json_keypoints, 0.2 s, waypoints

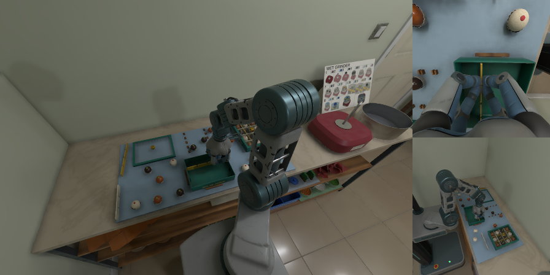R 446 -44 55, 0 1 -100, -72 69 0, 3, tips 0 -11 156, 11 0 157, 0 11 157, -11 0 157. Base. Camera 17 140 705, 66 -20 -73, -29 -96 0
{"arm": {"points": [445.4, -45.6, 175.2, 454.3, -52.4, 55.2, 437.5, -36.3, 55.3], "thumb": [0.0, -11.2, 155.9], "index": [11.1, 0.0, 156.6], "middle": [0.0, 11.1, 156.6], "ring": [-11.2, 0.0, 156.6]}, "base": [0.0, 0.0, 0.000]}

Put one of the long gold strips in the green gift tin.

{"arm": {"points": [447.6, -45.3, 174.2, 455.3, -50.8, 54.1, 440.9, -37.0, 54.2], "thumb": [0.0, 5.6, 145.4], "index": [-15.5, 0.0, 137.9], "middle": [0.0, -15.6, 137.7], "ring": [15.5, 0.0, 137.7]}}
